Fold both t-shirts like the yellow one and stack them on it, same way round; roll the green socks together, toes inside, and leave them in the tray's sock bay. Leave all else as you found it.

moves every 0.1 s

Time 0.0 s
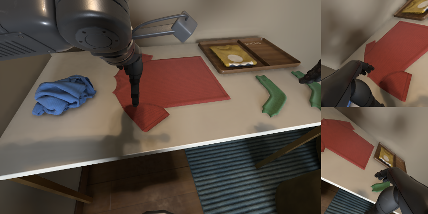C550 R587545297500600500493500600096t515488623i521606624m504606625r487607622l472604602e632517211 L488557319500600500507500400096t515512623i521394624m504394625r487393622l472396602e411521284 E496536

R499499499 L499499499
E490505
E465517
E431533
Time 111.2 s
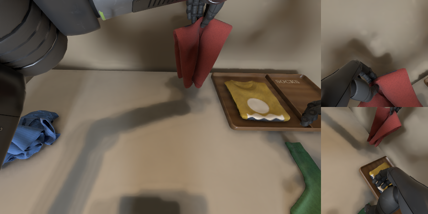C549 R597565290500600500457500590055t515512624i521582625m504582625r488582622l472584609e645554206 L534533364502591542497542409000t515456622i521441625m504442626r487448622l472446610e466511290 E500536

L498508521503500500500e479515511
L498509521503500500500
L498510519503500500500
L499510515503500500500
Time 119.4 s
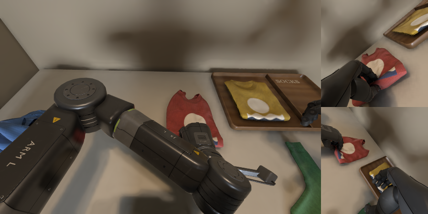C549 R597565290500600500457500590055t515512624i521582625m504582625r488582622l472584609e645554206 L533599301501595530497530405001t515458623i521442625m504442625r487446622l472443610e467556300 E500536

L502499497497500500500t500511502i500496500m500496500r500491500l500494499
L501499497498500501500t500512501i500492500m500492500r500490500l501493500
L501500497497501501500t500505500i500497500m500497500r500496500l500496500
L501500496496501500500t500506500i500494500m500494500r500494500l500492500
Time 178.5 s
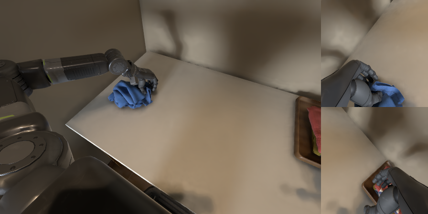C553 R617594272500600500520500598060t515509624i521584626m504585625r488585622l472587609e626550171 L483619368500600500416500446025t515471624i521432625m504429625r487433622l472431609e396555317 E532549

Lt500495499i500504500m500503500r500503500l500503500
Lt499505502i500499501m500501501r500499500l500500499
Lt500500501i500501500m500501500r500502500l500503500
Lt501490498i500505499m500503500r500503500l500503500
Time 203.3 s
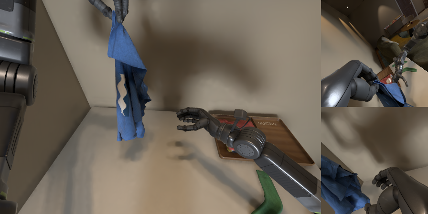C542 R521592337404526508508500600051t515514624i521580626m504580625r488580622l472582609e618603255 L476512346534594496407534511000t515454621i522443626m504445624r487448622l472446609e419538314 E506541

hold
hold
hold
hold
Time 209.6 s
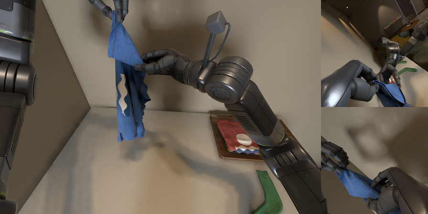C542 R489538339402517508508500600030t516526624i521570625m504572625r488572622l472574609e588587296 L476512345534594496407534511000t515454621i522443626m504445624r487448622l472446609e419538314 E506541

Rt499498501i500499501m500499501r500497500l500498500
Rt499500500i500499500r500497500l500497500
Rt500508499i500496499m500498500r500496500l500496500
Rt502520494i500489497m500494498r500495500l500495500
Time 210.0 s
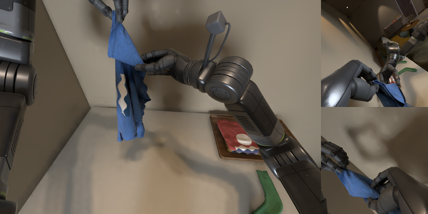C542 R489538339402517508508500600022t515531623i521565625m504570625r488567622l472569609e588587296 L476512345534594496407534511000t515454621i522443626m504445624r487448622l472446609e419538314 E506541

Rt502523492i500488496m500493497l500496500
Rt502517494i500490497m500494498r500497500l500496500
Rm500496499r500497500
Ri499493499m500497500l500497500
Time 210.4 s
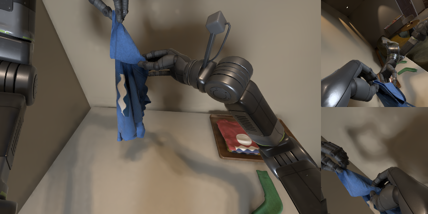C542 R489538339402517508508500600002t517545619i521560623m504563623r488562622l472564609e588587296 L476512345534594496407534511000t515454621i522443626m504445624r487448622l472446609e419538314 E506541

Rt501508497i499492498m500497500r500497500l500497500
Rt501509497i499491498m500497500r500497500
Rt501510496i500490497m500497500l501497500
Rt501511496m500497500r500498500
Rt501512495i500489496m500497499r500498500l500497500
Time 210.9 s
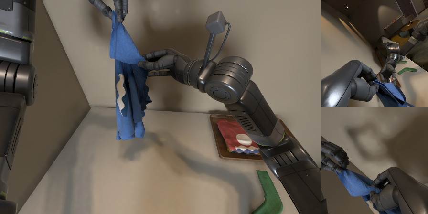C542 R489538339402517508508500600000t516544620i521559624m504560623r488559622l472561609e588587296 L476512345534594496407534511000t515454621i522443626m504445624r487448622l472446609e419538314 E506541

Ri499488496m500497499r500498500
Rt501512495m500497499r500498500
hold
Rm500497499l500499500
Rt502513495i499487496m500496499r500499500
hold
Rt502514494r500499500l500499500
Ri500486495m500495499r500498500l500498500
Ri500485495
Rt502515493 L499501499
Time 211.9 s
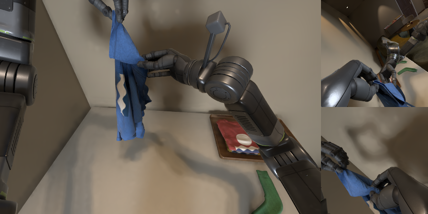C542 R489538339402517508508500600000t516544621i521559625m504558624r488554622l472556609e588587296 L476512345534594496407534511000t515454621i522443626m504445624r487448622l472446609e419538314 E506541

L497505499500499500500
Rt501516493i499485494m501495498r500499500l501499500 L495510499
L494512499500498500500
L493514499
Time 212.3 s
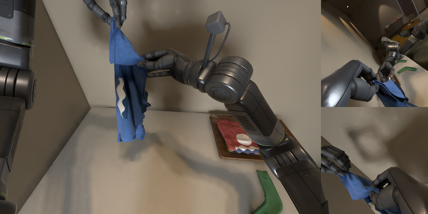C542 R489538339402517508508500600000t516544621i522559626m504558625r488554622l472555609e588587296 L474515346534594496407534510000t515454621i522443626m504445624r487448622l472446609e416541313 E506541

L492515500500498500500
R501498498t501517493 L492517500500498500500e487514496
L492517500e487514495
Rr500499500 L491517499500498501500e487515494
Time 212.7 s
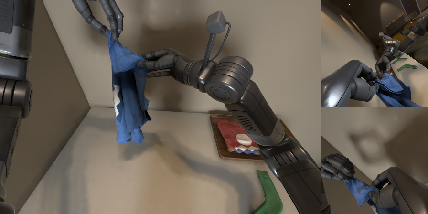C542 R489538339402517508508500600000t516545622i522559626m504558625r488553622l473555609e588587296 L470523346534594497406535507000t515454621i522443626m504445624r487448622l472446609e412547312 E506541

Ri498484494m500494497l500499500 L492517500e489513495
L493516500500499500500
L493515500500499500500
Ri499483494 L494514499
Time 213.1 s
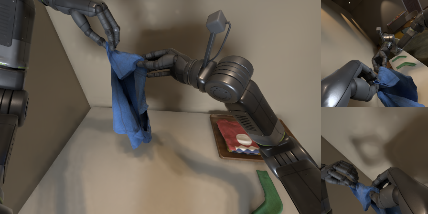C542 R489538339402517508508500600000t516545622i521560626m504558625r488552622l473554609e588586296 L467530347534594498406534505000t515454621i522443626m504445624r487448622l472446609e407552310 E506541

L495512499501499500500
Rt502517492 L497508499
hold
hold
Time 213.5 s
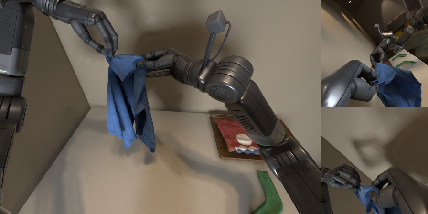C542 R489538339402517508508500600000t516545622i522559626m504558625r488552622l473554609e588586296 L465534347534594499406534505000t515454621i522443626m504445624r487448622l472446609e405556308 E506541

hold
hold
hold
hold
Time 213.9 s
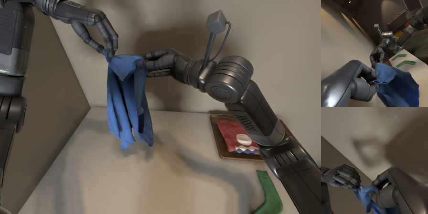C542 R489538339402517508508500600000t516545622i522559626m504558625r488552622l473554609e588586296 L465534347534594499406534505000t515454621i522443626m504445624r487448622l472446609e405556308 E506541

L502498498
hold
hold
L501499499
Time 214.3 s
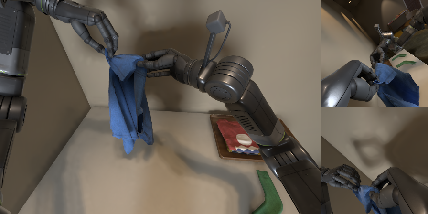C542 R489538339402517508508500600000t516545622i522559626m504558625r488552622l473554609e588586296 L465534347534594499406534505000t515454621i522443626m504445624r487448622l472446609e405555309 E506541

hold
hold
hold
hold
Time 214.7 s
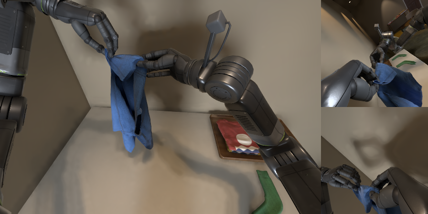C542 R489538339402517508508500600000t516545622i522559626m504558625r488552622l473554609e588586296 L465534347534594499406534505000t515454621i522443626m504445624r487448622l472446609e405555309 E506541

hold
hold
hold
hold
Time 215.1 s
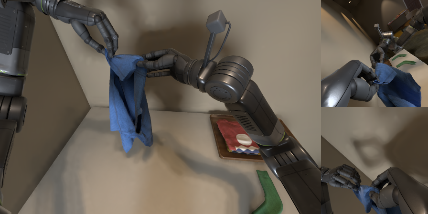C542 R489538339402517508508500600000t516545622i522559626m504558625r488552622l473554609e588586296 L465534347534594499406534505000t515454621i522443626m504445624r487448622l472446609e405555309 E506541

hold
hold
hold
hold
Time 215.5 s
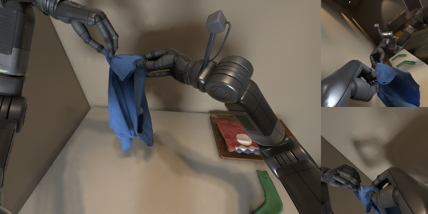C542 R489538339402517508508500600000t516545622i522559626m504558625r488552622l473554609e588586296 L465534347534594499406534505000t515454621i522443626m504445624r487448622l472446609e405555309 E506541

hold
hold
hold
hold
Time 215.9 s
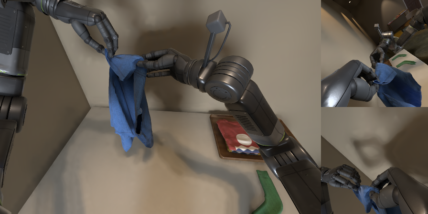C542 R489538339402517508508500600000t516545622i522559626m504558625r488552622l473554609e588586296 L465534347534594499406534505000t515454621i522443626m504445624r487448622l472446609e405555309 E506541

hold
hold
hold
hold
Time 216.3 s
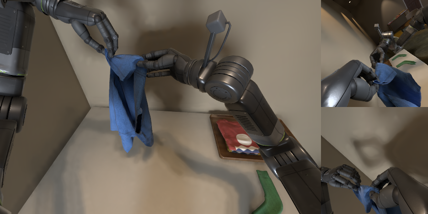C542 R489538339402517508508500600000t516545622i522559626m504558625r488552622l473554609e588586296 L465534347534594499406534505000t515454621i522443626m504445624r487448622l472446609e405555309 E506541

hold
hold
hold
hold
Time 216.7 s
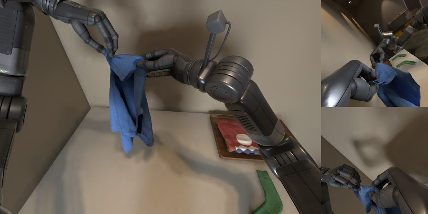C542 R489538339402517508508500600000t516545622i522559626m504558625r488552622l473554609e588586296 L465534347534594499406534505000t515454621i522443626m504445624r487448622l472446609e405555309 E506541

hold
hold
hold
hold
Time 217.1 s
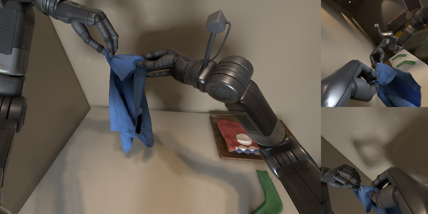C542 R489538339402517508508500600000t516545622i522559626m504558625r488552622l473554609e588586296 L465534347534594499406534505000t515454621i522443626m504445624r487448622l472446609e405555309 E506541

hold
hold
hold
hold
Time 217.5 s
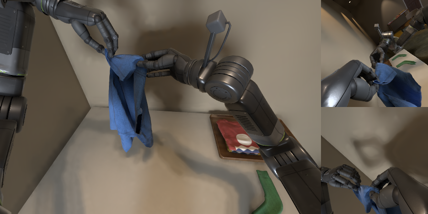C542 R489538339402517508508500600000t516545622i522559626m504558625r488552622l473554609e588586296 L465534347534594499406534505000t515454621i522443626m504445624r487448622l472446609e405555309 E506541

hold
hold
hold
hold
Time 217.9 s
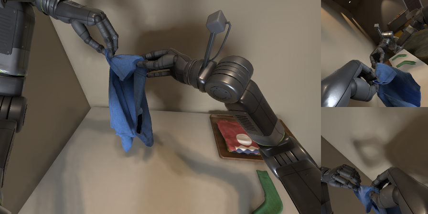C542 R489538339402517508508500600000t516545622i522559626m504558625r488552622l473554609e588586296 L465534347534594499406534505000t515454621i522443626m504445624r487448622l472446609e405555309 E506541

hold
hold
hold
hold
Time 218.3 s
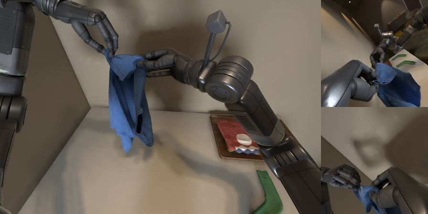C542 R489538339402517508508500600000t516545622i522559626m504558625r488552622l473554609e588586296 L465534347534594499406534505000t515454621i522443626m504445624r487448622l472446609e405555309 E506541

hold
hold
hold
hold
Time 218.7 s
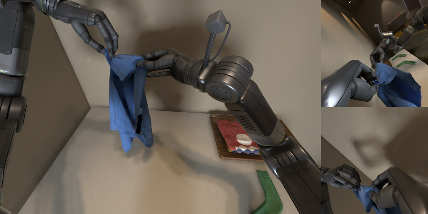C542 R489538339402517508508500600000t516545622i522559626m504558625r488552622l473554609e588586296 L465534347534594499406534505000t515454621i522443626m504445624r487448622l472446609e405555309 E506541

hold
hold
hold
hold
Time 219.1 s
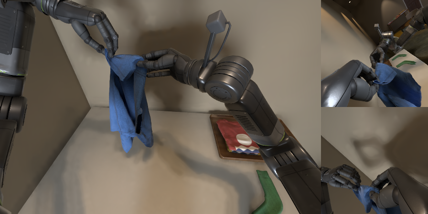C542 R489538339402517508508500600000t516545622i522559626m504558625r488552622l473554609e588586296 L465534347534594499406534505000t515454621i522443626m504445624r487448622l472446609e405555309 E506541

hold
hold
hold
Lt502487494i498513495m501503498l500499500
Lt501498499i498506498m501500500r500496500l500496500
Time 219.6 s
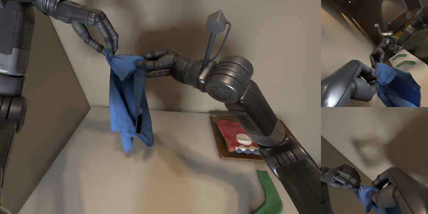C542 R489538339402517508508500600000t516545622i522559626m504558625r488552622l473554609e588586296 L465534347534594499406534505000t515454621i522443626m504445624r487448622l472446609e405555309 E506541

Lt500509502i499499499m500496500r500492500l499493500
Lt500513503i499497500m500495501r500492500l500493500
Lt501513503i499496500l501495500
Lt500506502i500498501m500499501l501498500
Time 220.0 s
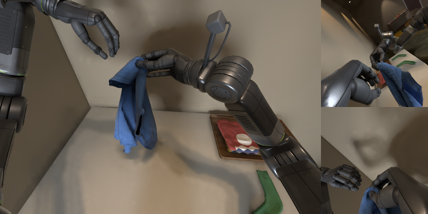C542 R489538339402517508508500600000t516545622i522559626m504558625r488552622l473554609e588586296 L465534347534594499406534505012t515467624i521440625m504440625r487440622l472438609e405555309 E506541

L502498498t500506500i500494500m500495500r500494500l500494500
L502496498t500503500i500496500m500497500r500496500l500496500
L500494498t500504500i500495500m500495500r500495500l500495500
L498492499t500504500i500495500m500495500r500496500l500496500
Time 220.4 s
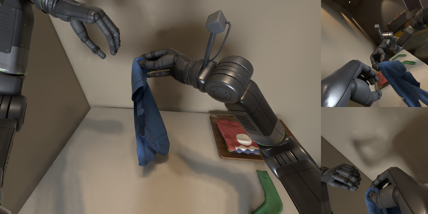C542 R489538339402517508508500600000t516545622i522559626m504558625r488552622l473554609e588586296 L465532347534594499406534505021t515471625i521435626m504435625r487434622l473433609e405555309 E506541

L495489499t500505500i500495500m500495500r500495500l500495500
L492486499t500506500i500495500m500495500r500495500l500495500
L489488500499499500500t500504500l500496500
L488494501498499499500i500498500m500497500r500497500
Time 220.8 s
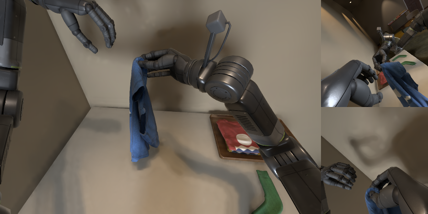C542 R489538339402517508508500600000t516545622i522559626m504558625r488552622l473554609e588586296 L461528347534594498406535504032t515477624i521429626m504430625r487429622l472427609e406551309 E506541

R502498498500500499500 L488498502498499499500t500504500i500496500m500496500r500496500l500496500
R502496498500499496500e506488503 L487499502498499498500t500501500i500499500m500498500r500499500l500499500e493498496
R503494497500498494500 L486499503498499498500t500505500i500496500m500496500r500496500l500495500e492497494
R504493497501498493500 L485499503497498498500t501500500i500500499m500501500r500500499l500500501
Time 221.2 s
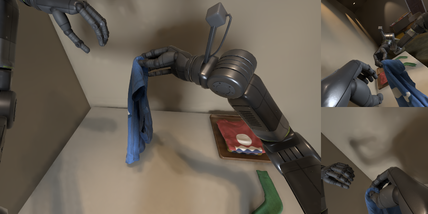C542 R490537339403523506506500600000t516545622i522559626m504558625r488552622l473554609e590583297 L456528349537593495407537501039t515480624i521426626m504426625r487425622l472423609e403551307 E506541

R504493496500498492500 L486500503497498498500t500504500i500496500m500497500r500496500l500496500
R504492497501497492500 L486500504497498498500t500501500i500499500m500501500r501500500l500501500
R504493497501497492500 L486500504498498497500t500503500i500497500m500497500r500497500l500497500
R504493497501497492500 L486500503498498497500t500501500i500501500m500499500r500501500l500500499
